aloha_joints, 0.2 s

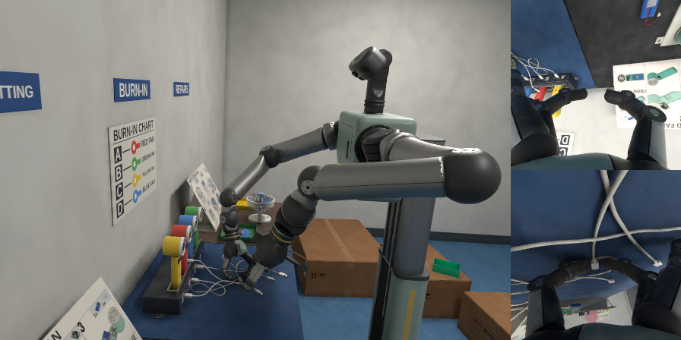R joints 68 18 -106 69 -54 13 -62, 476 -27 4, -25 35 -90, -91 -41 9, 18, tips 0 -19 129, 23 102 129, 0 17 130, -23 102 129. L joints 65 101 -77 131 -51 -11 12, 426 417 252, 44 -12 -89, 26 97 0, 23, tips 0 21 129, 23 -102 129, 0 -19 131, -23 -101 131. Torso joints 852. Base. Camera 403 1210 724, 3 -97 -23, -100 -4 5
[1.135, 1.761, -1.341, 2.291, -0.898, -0.183, 0.210, 0.18, 0.000, 0.021, 0.129, 0.023, -0.102, 0.129, 0.000, -0.019, 0.131, -0.023, -0.101, 0.131, 1.183, 0.322, -1.856, 1.212, -0.936, 0.223, -1.089, 0.14, 0.000, -0.019, 0.129, 0.023, 0.102, 0.129, 0.000, 0.017, 0.130, -0.023, 0.102, 0.129, 0.852, 0.000, 0.000, 0.000]

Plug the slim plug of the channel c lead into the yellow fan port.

[1.135, 1.761, -1.340, 2.291, -0.899, -0.183, 0.210, 0.18, 0.000, 0.021, 0.129, 0.023, -0.102, 0.130, 0.000, -0.019, 0.130, -0.023, -0.103, 0.128, 1.179, 0.316, -1.858, 1.199, -0.934, 0.228, -1.094, 0.07, 0.000, -0.014, 0.129, 0.023, 0.102, 0.129, 0.000, 0.012, 0.131, -0.023, 0.102, 0.129, 0.852, 0.000, 0.000, 0.000]
